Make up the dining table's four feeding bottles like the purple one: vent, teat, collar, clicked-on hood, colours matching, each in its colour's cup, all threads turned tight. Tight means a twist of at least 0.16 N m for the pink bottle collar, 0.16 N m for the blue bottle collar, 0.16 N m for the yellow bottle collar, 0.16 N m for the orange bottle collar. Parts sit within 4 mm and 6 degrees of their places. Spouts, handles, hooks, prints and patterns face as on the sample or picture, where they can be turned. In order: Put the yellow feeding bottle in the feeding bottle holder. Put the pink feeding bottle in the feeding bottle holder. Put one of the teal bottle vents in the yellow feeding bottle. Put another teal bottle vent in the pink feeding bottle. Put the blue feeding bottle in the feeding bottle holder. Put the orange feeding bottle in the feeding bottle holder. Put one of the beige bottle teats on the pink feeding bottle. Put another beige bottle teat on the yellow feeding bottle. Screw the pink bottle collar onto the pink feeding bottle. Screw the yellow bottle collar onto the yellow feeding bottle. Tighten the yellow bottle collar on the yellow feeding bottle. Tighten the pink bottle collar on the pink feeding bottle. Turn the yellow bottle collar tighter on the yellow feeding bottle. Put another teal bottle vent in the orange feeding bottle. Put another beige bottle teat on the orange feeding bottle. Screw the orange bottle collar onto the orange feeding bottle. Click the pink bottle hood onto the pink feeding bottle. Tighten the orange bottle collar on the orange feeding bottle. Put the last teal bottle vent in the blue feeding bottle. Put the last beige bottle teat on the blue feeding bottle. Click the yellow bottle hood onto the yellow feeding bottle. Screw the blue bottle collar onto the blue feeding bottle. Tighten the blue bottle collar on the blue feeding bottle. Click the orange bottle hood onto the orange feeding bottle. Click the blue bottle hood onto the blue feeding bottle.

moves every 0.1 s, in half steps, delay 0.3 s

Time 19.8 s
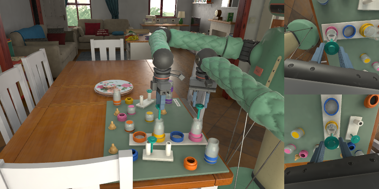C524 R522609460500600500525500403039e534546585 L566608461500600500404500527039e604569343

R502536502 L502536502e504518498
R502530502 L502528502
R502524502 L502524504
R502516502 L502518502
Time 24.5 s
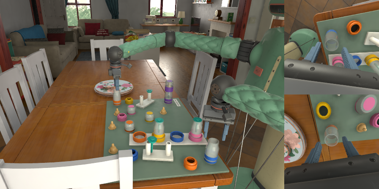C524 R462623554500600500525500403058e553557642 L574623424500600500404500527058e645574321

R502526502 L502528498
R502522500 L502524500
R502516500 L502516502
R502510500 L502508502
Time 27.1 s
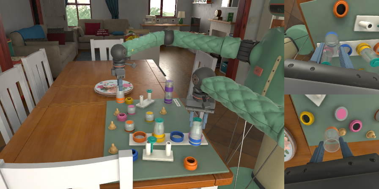C524 R470616532500600500525500403041e548553632 L558620443500600500404500527041e619575333

R542494402 L472504536
R544496400e470502422 L486502520
R544496398e472502420 L496498508
R540494402e474504418
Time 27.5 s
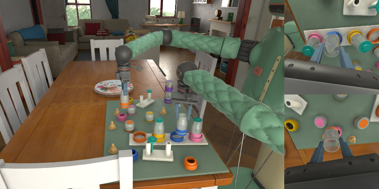C524 R478615511500600500525500403041e543552620 L546620458500600500404500527041e602575345

R542496400e476508416
R540496402e478504412
R540502406
R540510408
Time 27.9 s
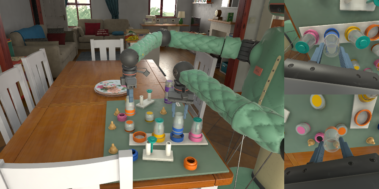C524 R487615490500600500525500403041e538551606 L544621460500600500404500527041e600575348

R532520424
R526524442
R518520464
R510512482
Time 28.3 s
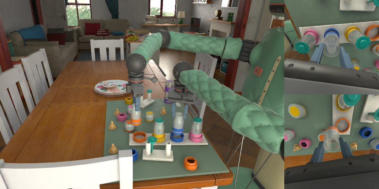C524 R495616469500600500525500403041e534551589 L544621460500600500404500527041e600576348

R504502496
hold
hold
hold
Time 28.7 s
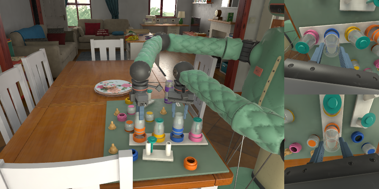C524 R499621459500600500525500403041e533553581 L544621460500600500404500527041e599576348

hold
hold
hold
L502496504
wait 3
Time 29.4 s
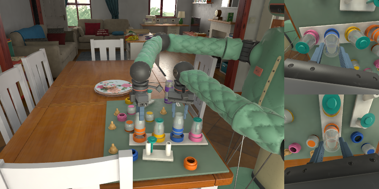C524 R499621459500600500525500403041e533553581 L544621460500600500404500527041e600576348

R502514504 L500514502
R502530504 L500530502
R500534502 L502534502
R500524502 L502526502
R502514502 L502514502
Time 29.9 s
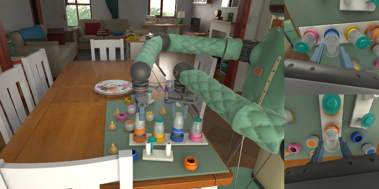C524 R499622459500600500525500403041e533554581 L544622460500600500404500527041e600576348

R504506502500500500517 L502506504500500500517
R504500502
L502498502
hold
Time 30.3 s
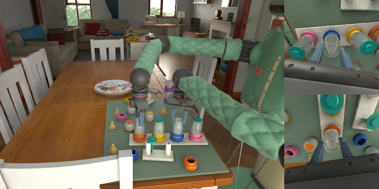C524 R499628459500600500525500403041e532557581 L544628460500600500404500527041e600579348

L502496502
R500492502500508500500 L502490502
R500482504500516500500 L502480504
R500466506500518500500 L500464510
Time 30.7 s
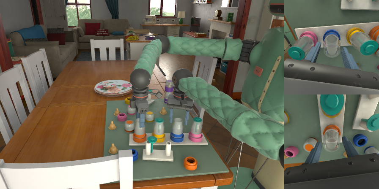C524 R499629459500600500525500403058e532558581 L544629460500600500404500527058e600580348

R498454512500518500488 L500452520500500500488
R486456532500518502500e502486514 L494460546
R474472554498518502500e504490532 L490484574
R462492576498518500500 L488506596
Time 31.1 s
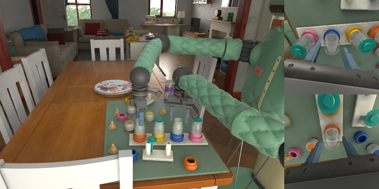C524 R499625459501600500516500401058e532556581 L544625461500600500404500527058e599578348

R454506588500518498500 L486522606e430516582
R452516592500518500500 L486530608
R456524588500518500500 L486534606
R456530590500520500500 L488534608
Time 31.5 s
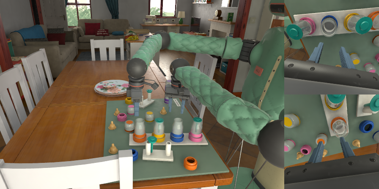C524 R494620470500600500502500400046e534552590 L542621475500600500404500527046e589577359

R456532586500520500500 L488532604
R456532586500518502500e510524540 L486534606
R456532584502518502500e510520534 L486534602
R454534588502518500500e510524532 L490530592
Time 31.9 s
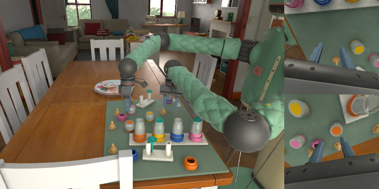C524 R483625489501600499488500401046e536556603 L538629498501600500404500527046e575581378

R458534584500518500500e508530528 L492524574
R462526572500520500500e506526520 L494514550
R472518554500518502500e504522512 L498506526
R482514534500518502500e500520502
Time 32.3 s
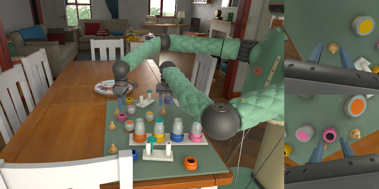C524 R473633508500600500475500403046e540559614 L535636520501600500404501527046e566586398

R490506520500518500500e498516496 L502496500
Re496508490
hold
L502498500
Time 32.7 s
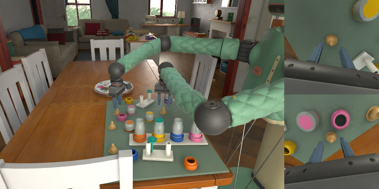C524 R466638520500600499463499407046e542562621 L534639527500600500404500527046e563587405

R502498498502500500500
R502496498
hold
hold
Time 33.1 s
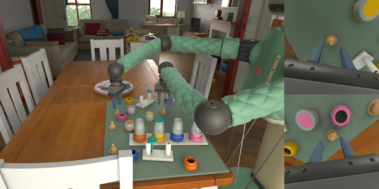C524 R465639522500600499457500410046e542562621 L534639527500600500404500527046e563587405

hold
R504496498 L504496498
R504496496 L504496496
hold
hold
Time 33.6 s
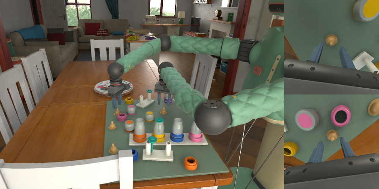C524 R465639522500600500457500410046e542562621 L534639527500600500404500527046e563587405

hold
R502512498 L502512498
R500526498 L502528498
R500534498 L502536498
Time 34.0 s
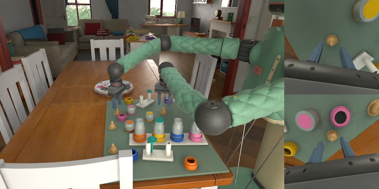C524 R466639521500600500457500410046e542562621 L534639527500600500404500527046e563587404

R500534498 L502536498
R502530500 L502530498
R504524500 L502524500
R502514500 L504514500
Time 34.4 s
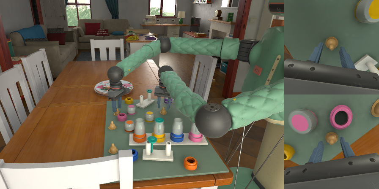C524 R465645521501600500457500410046e542564620 L534645527500600500404500527046e564590404

R502506498 L504508500
R502500498 L502502498
hold
R502496498500500502479 L502496498500500500479
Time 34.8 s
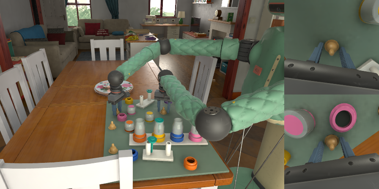C524 R465650521500600500457500410046e542567619 L534650527500600500404500527046e565593405

hold
hold
R502496500
hold
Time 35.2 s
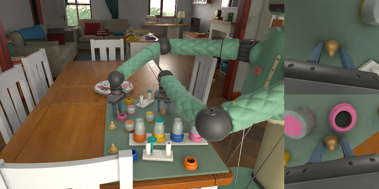C524 R465651521500600500457500410046e542567619 L534651527500600500404500527046e565593405

hold
L502496500500500500496
R502490498500494500500 L502492498
R504482498500486500500 L504484496
R506462496500484500500 L508468486
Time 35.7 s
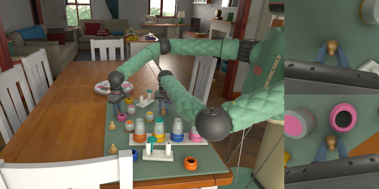C524 R465651521500600500457500410028e542567619 L534651527500600500404500527028e565593405

R510444490500484500500 L516454472
R524436476500484500500 L528448448
R540440458500482500500 L538450426
R554450440500482500500 L542452418
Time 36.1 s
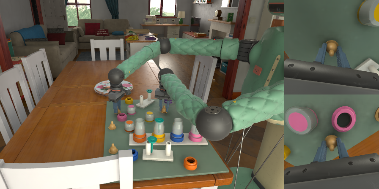C524 R466646521500600500466500406028e542566620 L535646525500600500404500527028e565592403

R566458428500482498500e486484462 L542452416e534474420
R570466424500484498500 L542454416498500500500e536474424
R570464424500484500500 L544452414e542478422
R572464424500484500500 L544452414e548480420
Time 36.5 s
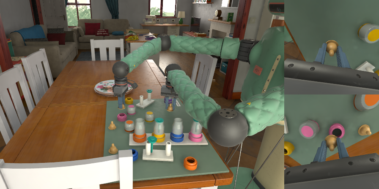C524 R475634511500600500478499402028e541561619 L543636510500600501404500527028e570587389

R572464422500482500500 L544452416
R570466424500482500500 L542454418
R572468424500484500500 L544456416
R572466424500484500500 L544462412
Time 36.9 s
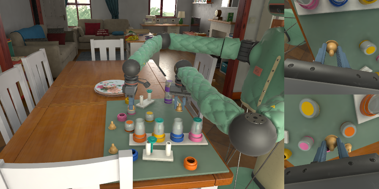C524 R488628497500600500489500401028e539556612 L550628494499600500404499527028e579580372

R570466424500484498500 L544474414
R570472426500484498500e486490434 L538488426
R570480426500482500500 L532498440
R562490436500482500500 L522502462
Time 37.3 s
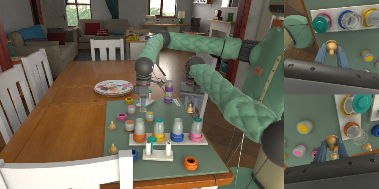C524 R503621480499600500502500400028e536553602 L559619475500600500404500527028e592576355

R550500450500484500500 L512502480
R532500470498484500500
R520498484498484500500 L502498502
R510498494500490500500
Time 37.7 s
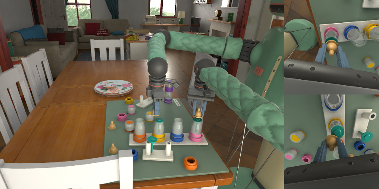C524 R517618464500600500515500401028e534550589 L566618462500600500404500527028e605575344

hold
hold
R500496502
hold
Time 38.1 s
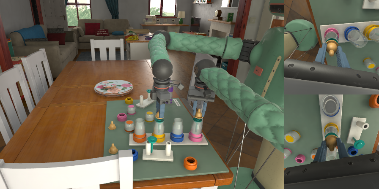C524 R522618459500600500525500403028e533551585 L567618461500600500404500527028e605575343

hold
R502496504
R500496506 L500498506
R500498506
hold
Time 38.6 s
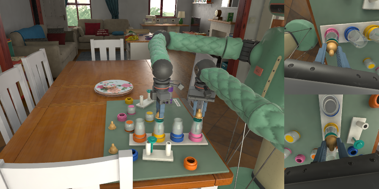C524 R522618459500600500525500403028e533551584 L567618461500600500404500527028e606575343

hold
R502496502
R502498502 L502498504
R502506502 L502506504e500506500
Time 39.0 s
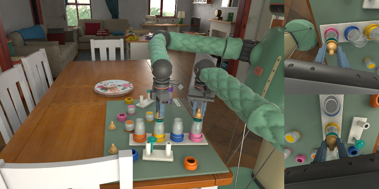C524 R522618460500600500525500403028e533551585 L566618461500600500404500527028e605575343

R502514502 L502514502e502506498
R502516502 L502516502
R502514502 L500512502
R502506502 L500508502
R504502502500500500518 L502504502500500500518
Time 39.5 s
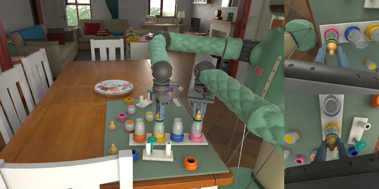C524 R522621460500600500525500403028e533552585 L566621461500600500404500527028e605575343

hold
R502498502
hold
hold
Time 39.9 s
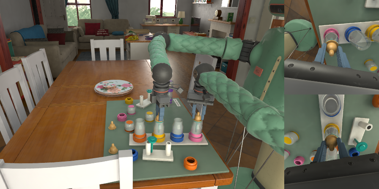C524 R522622460500600500525500403040e533553585 L566623461500600500404500527041e605577343

R502492502
R502482502
R502462504
R500444506e502478500
R496440516e504472508 L502490504
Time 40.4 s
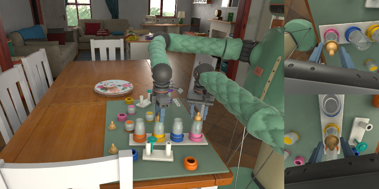C524 R522622460500600500525500403046e533553585 L566623461500600500404500527046e605577343

R490446530498500500523 L502480504
R480470556 L500460504
R470490582 L498442504
R464508596 L486440510
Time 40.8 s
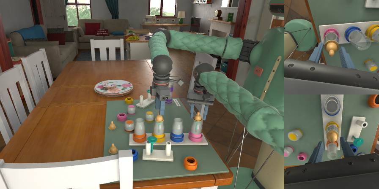C524 R521614460500600500525500403046e534547586 L566623461500600500404500527046e605576343

R464516596 L468450518500500500523
R464524594e518518570 L442472532
R464532594 L420494542
R462534596 L408512548
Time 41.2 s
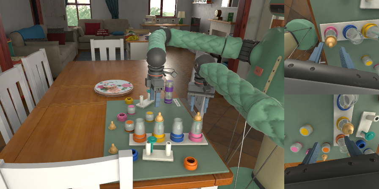C524 R516609474500600499525499403069e537547601 L566614462500600500404500527046e603572344

R464534596 L406522550
R464532596 L408530550e444514562
R466532592 L412534548
R466532594e526518554 L410538546
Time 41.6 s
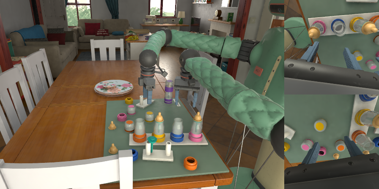C524 R507617496500600499525499403069e542551618 L549610470501600500404501527069e593571354

R466534592 L408538546
R464532590 L410538544
R466534590 L412538542
R466532590 L410538544
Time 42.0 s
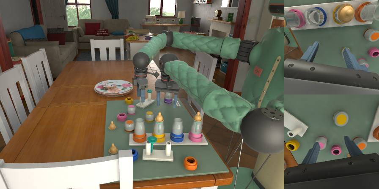C524 R500623514500600499525499403069e548556633 L531617479501600500404501527069e582573367

R464532592 L408538546
R466532590e522516532 L410538544
R466532588 L410538544
R470524574 L412538544
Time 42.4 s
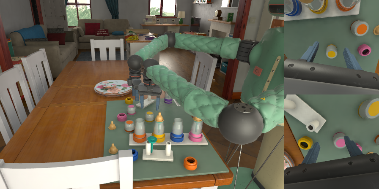C524 R491632537500600499525499403069e556560645 L509626490501600500404501527069e572577382

R478522562 L412540544
R486512540 L422532536
R492504522 L436526530
R498498506 L460514518
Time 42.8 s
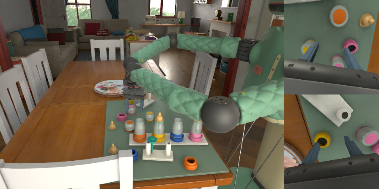C524 R484639554500600499525499403069e562563653 L491634499501600500404501527069e565580399

L478506510
hold
hold
R502496500 L502498498
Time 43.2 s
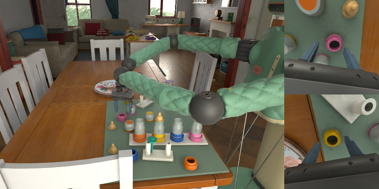C524 R480642562500600499525499403069e564564656 L475641507501600500404501527069e560582413

hold
hold
hold
R502496496 L502496496
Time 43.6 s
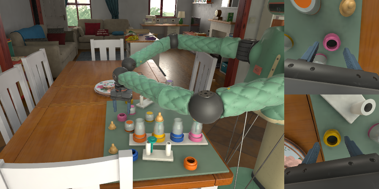C524 R481642562500600499525499403069e564564656 L474642508500600500404500527069e560582414

R504496494 L504496494
R504496494 L504496494
hold
hold
hold
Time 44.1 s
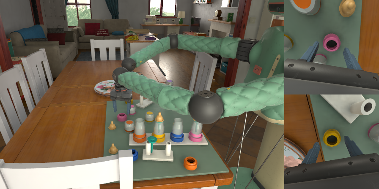C524 R481642562500600499525499403069e564564656 L474642508500600500404500527069e560582414

L502512500
R502498498 L502526498
R502512498 L502532498
R500524498502500500500 L500528498
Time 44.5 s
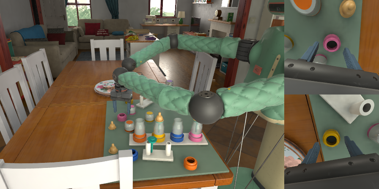C524 R481642561500600499525499403069e563564655 L474642507500600500404500527069e560582413

R502530500 L502522500
R502528498 L502510498500500500475
R504520498
R504510498
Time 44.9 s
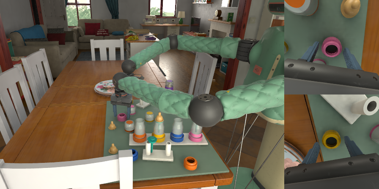C524 R480645561500600500525500403069e563565655 L474649507500600500404500527069e560585414

hold
L502498500
R502496498500500500475 L502498500
hold
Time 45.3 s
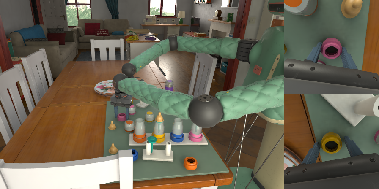C524 R481651561500600500525500403069e563567654 L474650507500600500404500527053e560586414

hold
hold
L502496498
L504490498500498500500
R502496500500498500500 L508482496500494500500
